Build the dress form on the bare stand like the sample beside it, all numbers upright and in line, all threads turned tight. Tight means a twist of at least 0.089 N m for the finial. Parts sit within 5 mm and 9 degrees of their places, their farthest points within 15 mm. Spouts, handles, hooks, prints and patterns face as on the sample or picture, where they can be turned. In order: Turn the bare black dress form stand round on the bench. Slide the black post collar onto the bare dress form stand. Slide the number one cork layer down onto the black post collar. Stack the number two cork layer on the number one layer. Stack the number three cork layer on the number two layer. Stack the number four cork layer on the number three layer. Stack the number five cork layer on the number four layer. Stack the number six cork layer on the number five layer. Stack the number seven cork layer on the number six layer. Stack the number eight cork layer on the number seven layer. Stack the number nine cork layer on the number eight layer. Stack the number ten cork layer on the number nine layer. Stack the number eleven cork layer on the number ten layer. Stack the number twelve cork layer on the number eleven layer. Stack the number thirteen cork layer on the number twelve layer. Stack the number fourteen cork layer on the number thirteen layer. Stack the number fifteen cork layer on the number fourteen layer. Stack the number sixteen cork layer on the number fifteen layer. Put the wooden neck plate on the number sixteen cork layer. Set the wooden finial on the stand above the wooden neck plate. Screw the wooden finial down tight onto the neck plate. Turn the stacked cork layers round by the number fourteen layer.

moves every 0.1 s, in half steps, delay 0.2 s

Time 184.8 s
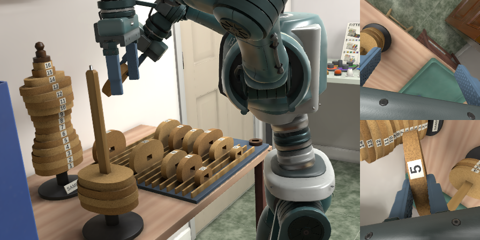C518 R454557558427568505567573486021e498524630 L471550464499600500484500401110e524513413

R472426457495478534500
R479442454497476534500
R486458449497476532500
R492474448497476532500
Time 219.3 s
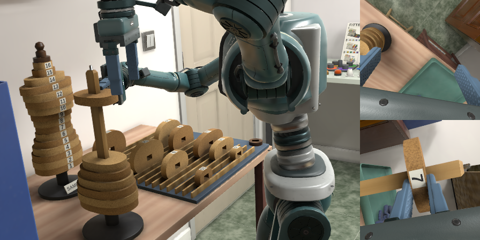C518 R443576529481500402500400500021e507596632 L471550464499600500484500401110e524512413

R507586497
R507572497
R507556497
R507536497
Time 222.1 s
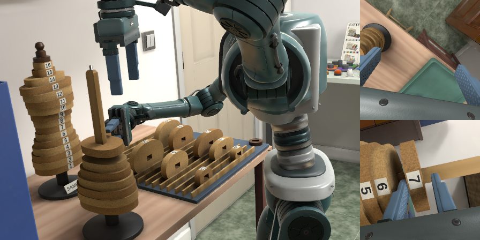C518 R444599531482500402500400500033e517608628 L471550464499600500484500401110e524512413

R516490553510492502500
R521496548514488502500
R524506542522484503500
R527514537528480504500
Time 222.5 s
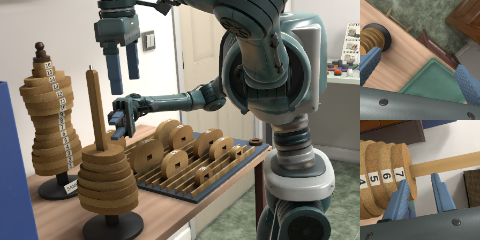C518 R447597542485505401501400495033e520604636 L471550464499600500484500401110e524512413

R529528533530478505500
R530540531530476505500
R530544531532476505500e489468519
R531542531532476505500
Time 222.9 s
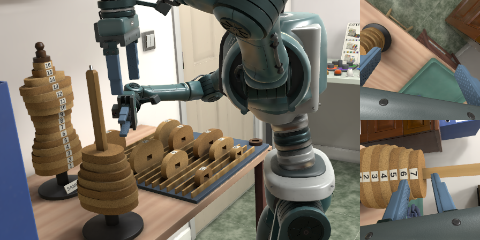C518 R452601549498523403507403477033e518597641 L471550464499600500484500401110e524512413

R530538531532476505500
R528536529531476507500
R524530526533476507500
R523526524534476505500
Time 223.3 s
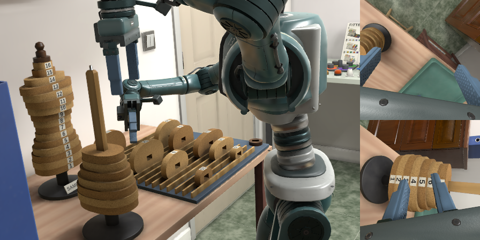C518 R458610556513545411517411457033e516591644 L471550464499600500484500401110e524513413

R519520523534476505500
R517516521533478507500
R515512521533478507500
R515512521531478507500
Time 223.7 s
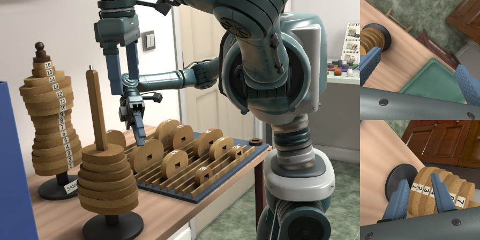C518 R463615561524567430531427440033e511586643 L471550464499600500484500401110e524513413

R514512525531478507500
R518512527533478507500
R520512529534476505500
R521512532532476505500
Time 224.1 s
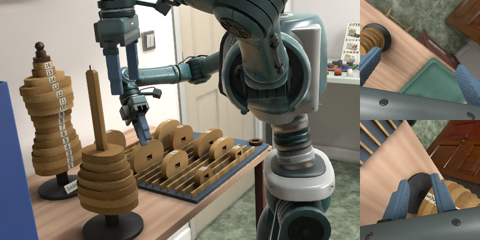C518 R466618566529581449543442431033e507581642 L471550464499600500484500401110e524513413

R524512538532478505500
R526512543533478507500e493474505
R526510543534478505500
R526510543532476505500
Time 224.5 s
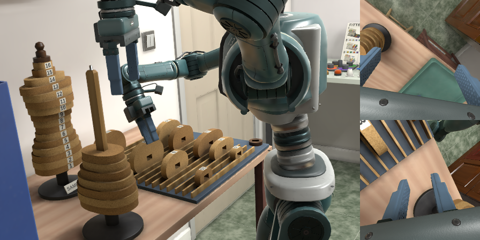C518 R470620573531592474557461428033e505577642 L471550464499600500484500401110e524513413

R526512543532476505500e494480501
R524514542532478505500e491466503
R522520540532478505500e489462502
R521528536530480505500e488468498
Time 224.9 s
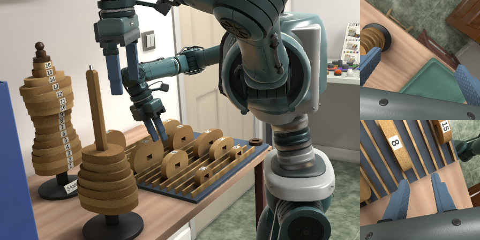C518 R476623582528596501570480432033e504572643 L471550464499600500484500401110e524512413

R516534529526482504500
R511534522520486503500
R508528515514490502500
R505520509508494501500
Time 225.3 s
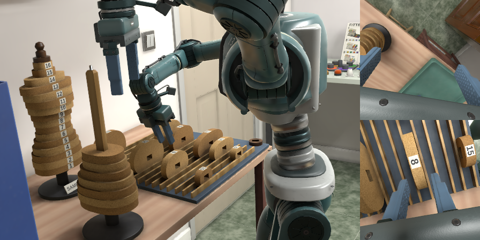C518 R479629589523594524580496440033e502569642 L471550464499600500484500401110e524513413

R501510504
hold
R500500500
hold
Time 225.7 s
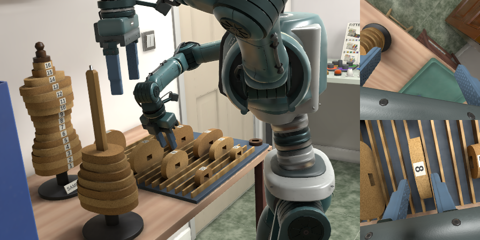C518 R480633591521593530582500443033e501570641 L471550464499600500484500401110e524512413

hold
R502506500500500502500
R502514500
R504526503500500502500
R506536503498500502500
R507540505
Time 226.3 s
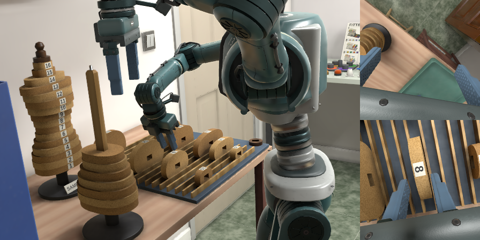C518 R480635591520594529582501443033e502571641 L471550464499600500484500401110e524512413

R507538507
R505530507
R503520505
hold
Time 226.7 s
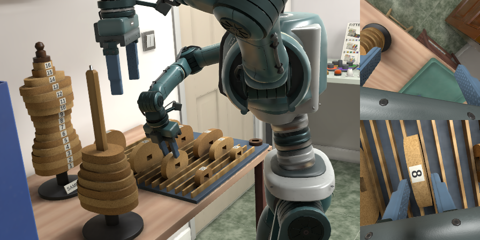C518 R481642592520594528582500442033e504574642 L471550464499600500484500401110e524512413

hold
hold
R500500500500500500467
hold
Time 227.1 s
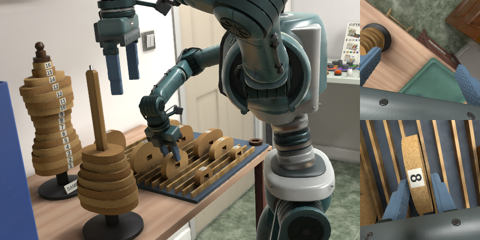C518 R482644592519594528582500442033e504575642 L471550464499600500484500401110e524512413

hold
hold
hold
hold
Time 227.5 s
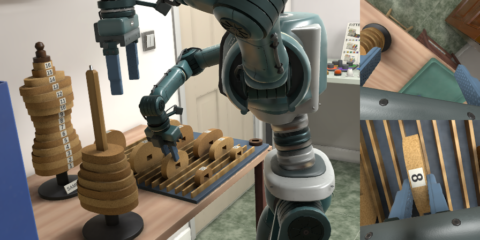C518 R482644592519594528582500442021e504575642 L471550464499600500484500401110e524512413

R500494500
R500486500498502500500
R499468496494504499500
R499450492488508498500
R499432484482512497500
R494420473478518497500e506466515
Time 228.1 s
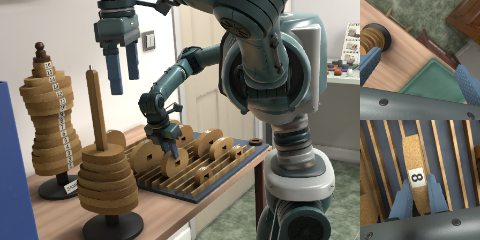C518 R482638592521595524580498440021e505573644 L471550464499600500484500401110e524512413

R488416460474520496500
R480418444472522498500
R476422433470524499500
R475426427468524499500
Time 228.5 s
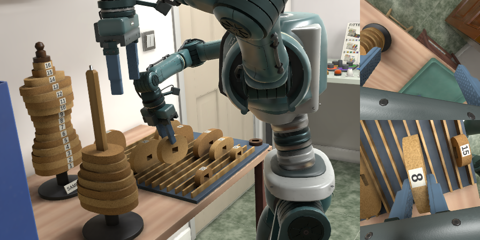C518 R480621584525597504571484432021e505567646 L471550464499600500484500401110e524512413

R475428425468524499500
R473426427468526497500
R475422429466526497500
R476418435466524497500
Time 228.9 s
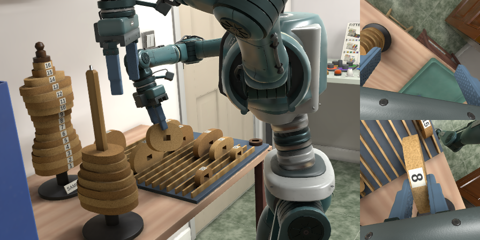C518 R476608570525595481560469426021e502565643 L471550464499600500484500401110e524512413

R479414444466524497500e494484497
R479406452466524497500
R480402458466524497500
R482398463466522495500
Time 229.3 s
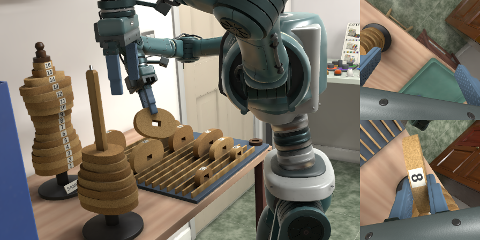C518 R471590557522586454546449427021e501562642 L471550464499600500484500401110e524513413

R483396465466522495500
R483394465466524495500
R481396465466524495500e498484500
R481396467466522495500e496482497
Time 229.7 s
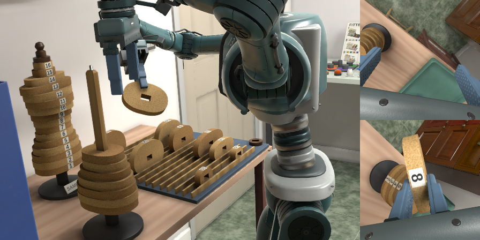C518 R468568549516572432532431435021e500560642 L471550464499600500484500401110e524513413

R479400468466522495500e495488495
R473410465464522494500e493496493
R465430464464522494500e491506491
R457448465464520494500e492518489
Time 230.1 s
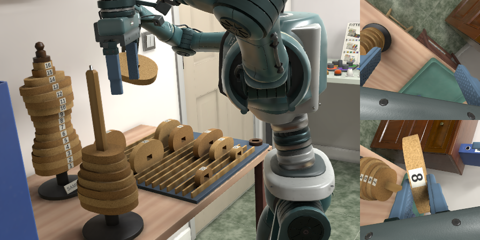C518 R464547543506553415519416449021e499557641 L471550464499600500484500401110e524513413

R451466466464520494500e490526486
R445484465464518494500
R443500467464518494500
R446506471464518494500
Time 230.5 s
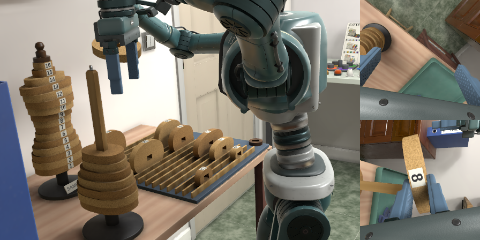C518 R455537535496530405508405470021e497562638 L471550464499600500484500401110e524513413

R459516477470518495500
R470522483476514496500
R481522489482510497500
R491520494488506498500
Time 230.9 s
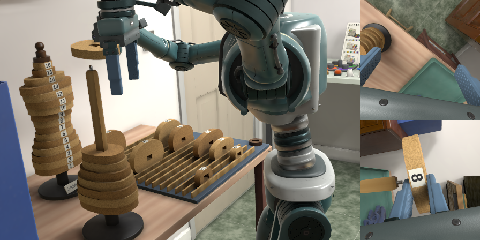C518 R445539529484507401502400492021e496572634 L471550464499600500484500401110e524513413

R498512498494504499500
R500506500
hold
hold
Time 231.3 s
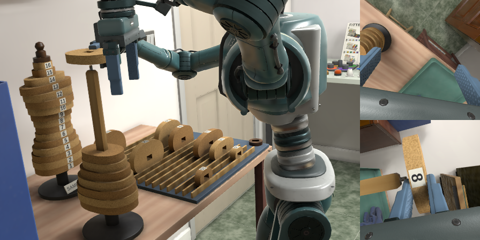C518 R443542528480500402500400500021e498576634 L471550464499600500484500401110e524513413

hold
R500502502
R500506502500498500500
R499508504
R502510502498496500500
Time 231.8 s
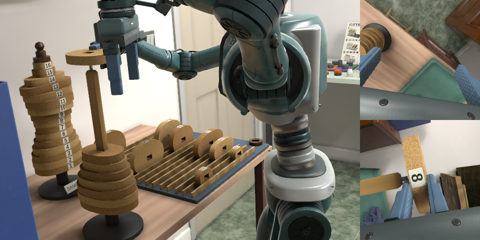C518 R443543528480500402500400500021e498577634 L471550464499600500484500401110e524513413

R502510502
R500510500
R500510500
R500512500
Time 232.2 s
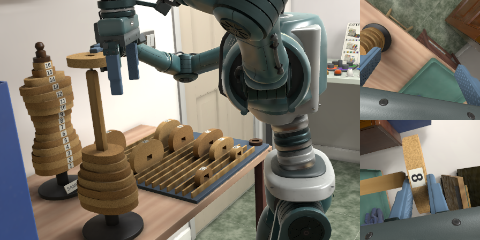C518 R443545529482500402500400500021e498579634 L471550464499600500484500401110e524513413

R500512500
R500510500
R500510500
R500510500
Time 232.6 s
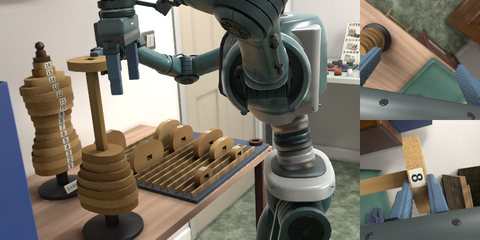C518 R443547529482500402500400500021e499581634 L471550464499600500484500401110e524513413

R500510500
R500510500
R500508500
hold
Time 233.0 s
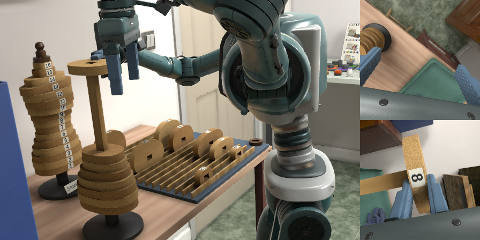C518 R443550529482500402500400500021e499582633 L471550464499600500484500401110e524513413

hold
hold
R500512498
R502526498
R502550500e516522503
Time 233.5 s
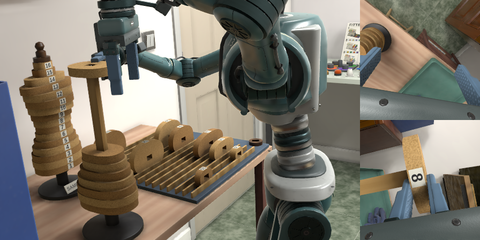C518 R443551529482500402500400500021e500583633 L471550464499600500484500401110e524513413

R502570500502500500500e520530501
R502586500
R502592498
R504594499
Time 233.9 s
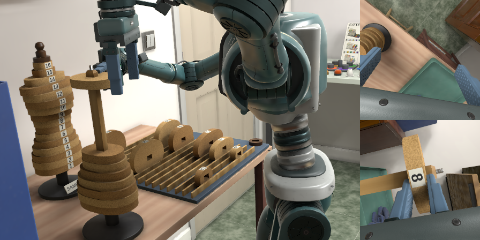C518 R443562529482500402500400500021e504590633 L471550464499600500484500401110e524512413

R504592499
R504586499
R507578497
R507564497
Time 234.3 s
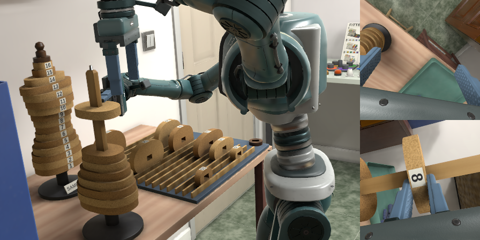C518 R443581529481500402500400500021e510601630 L471550464499600500484500401110e524513413

R507548497
R507530497
R507516497
R507506497
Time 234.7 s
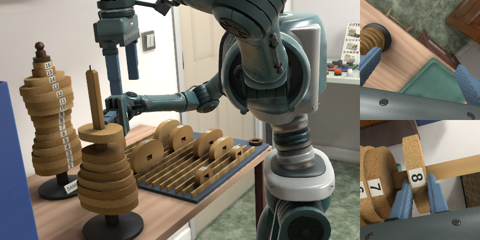C518 R442593529480500402500400500021e514606627 L470550464499600500484500401110e524512413

hold
hold
R502500500500500500500
hold
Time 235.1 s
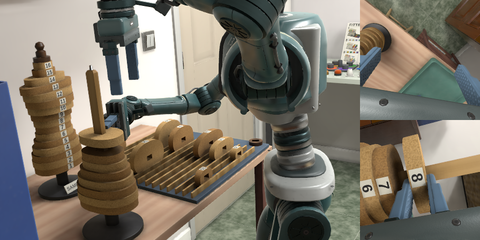C518 R442595529480500402500400500021e514607627 L471550464499600500484500401110e524512413

hold
hold
R500500500500500500500
hold
hold
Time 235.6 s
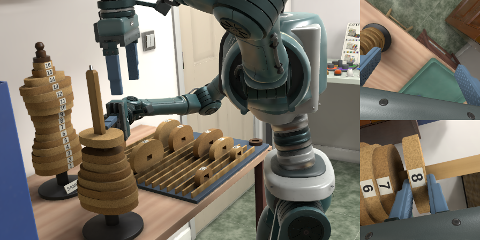C518 R442595529480500402500400500021e514607627 L471550464499600500484500401110e524512413

hold
hold
R500498500500500500512
hold
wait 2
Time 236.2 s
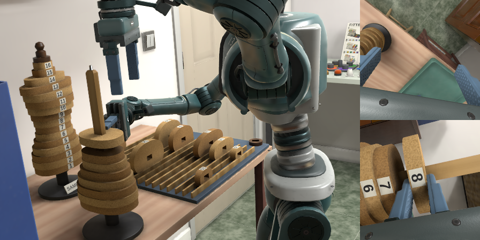C518 R442595529480500402500400500033e514607627 L471550464499600500484500401110e524512413

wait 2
R503500505500498500500
R508500511502496498500
R511498522502496498500
R511496534
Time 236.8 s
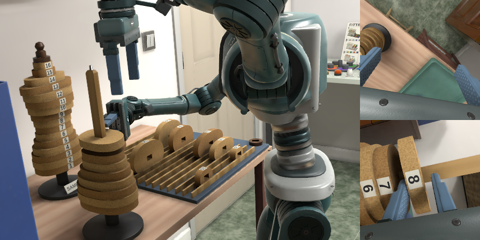C518 R443595529481500402500400500033e514606628 L471550464499600500484500401110e524512413

R513492547502498502500
R513486557504496503500
R516490563510492502500
R520496566516488503500
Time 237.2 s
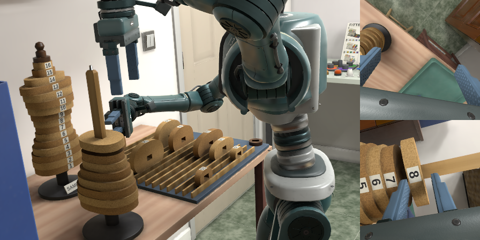C518 R445594539483503402501400497033e518605633 L471550464499600500484500401110e524512413

R526508569523484506500
R527520571527480506500e508458542
R529534575531478507500
R531544576531476507500
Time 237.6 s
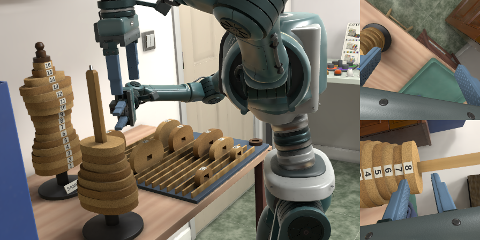C518 R449594551491515401505401485033e520598642 L471550464499600500484500401110e524512413

R532548578533476507500
R530544578533476509500
R528542577533476509500
R529536573533478507500
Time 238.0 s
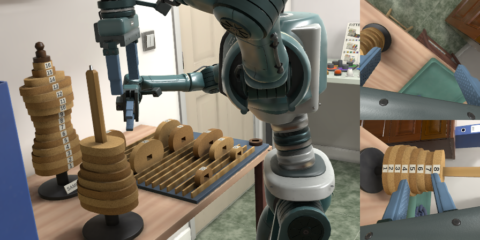C518 R455603567505537407514408464033e522591648 L471550464499600500484500401110e524512413

R527528573533478507500
R525520571533478507500
R521516570533478507500
R521512570533478509500e501464518
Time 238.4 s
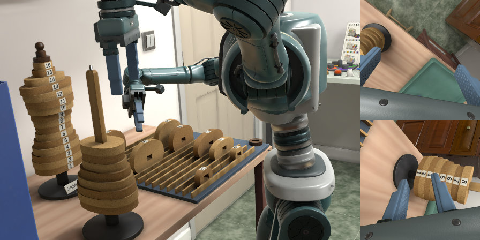C518 R461610583516558420527420447033e523585652 L471550464499600500484500401110e524512413

R521510570533478509500
R525510573533478509500
R529512575533478509500
R532514582533478509500
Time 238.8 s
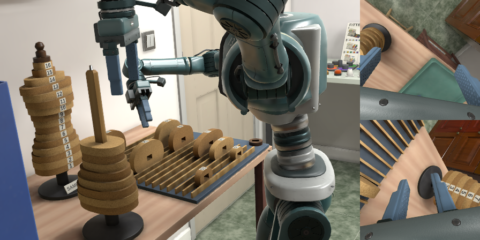C518 R465613597522576439542436435033e525579656 L471550464499600500484500401110e524513413

R535516587533478509500
R540516591533478509500
R544516594533478509500
R544518596533476509500
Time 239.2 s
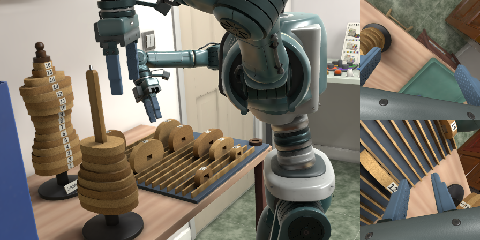C518 R471616615523590463556456430033e531574660 L471550464499600500484500401110e524513413

R544518596533476509500
R542520592533478511500
R537526583533478511500
R531534570531480509500
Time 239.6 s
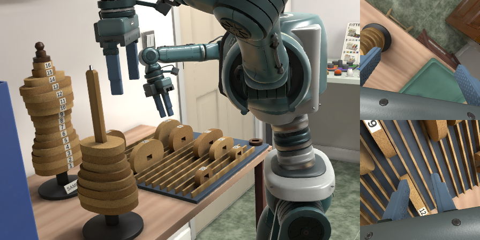C518 R480620635520597489570478432033e543569665 L471550464499600500484500401110e524513413

R522536552525482506500
R514536537519486505500
R507530521514490504500
R505522509510494504500
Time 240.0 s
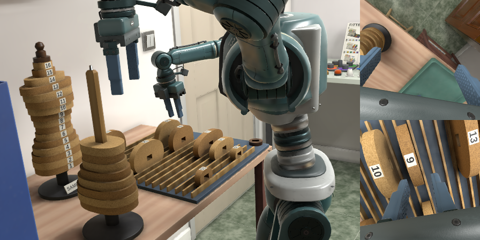C518 R485627649513599511580496440033e550566666 L471550464499600500484500401110e524513413

R502510502
R500504500
hold
hold
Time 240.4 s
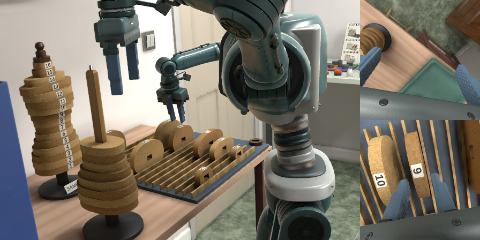C518 R486631651510598517582501443033e551566666 L471550464499600500484500401110e524513413

R500504500
R500512502498502500500
R501526504
R501536506496500501500
R503540507
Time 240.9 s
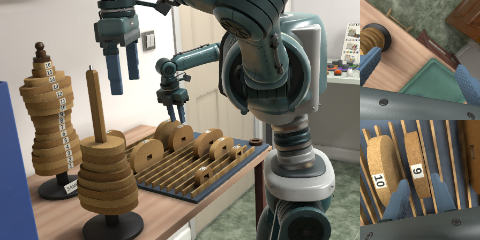C518 R486633651511598516582500442033e551567666 L471550464499600500484500401110e524513413

R505538507
R503530505
R502520502
hold
